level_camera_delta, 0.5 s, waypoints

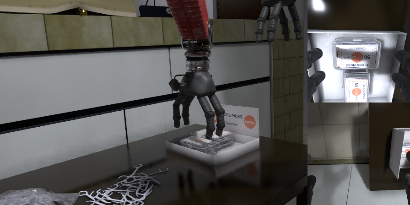R 371 -35 820, 0 100 0, -81 0 -58, 126, tips 18 -74 147, 18 74 147, -18 74 147, -18 -74 147. L 100 185 708, -5 100 7, -59 -9 80, 100, tips 18 58 147, 18 -58 147, -18 -58 147, -18 59 147. Camera 260, -1 15 99, 100 8 0

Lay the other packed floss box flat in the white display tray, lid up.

R500500500500500500500 L497399476500500500501t500500500i500500500m500500500r500500500
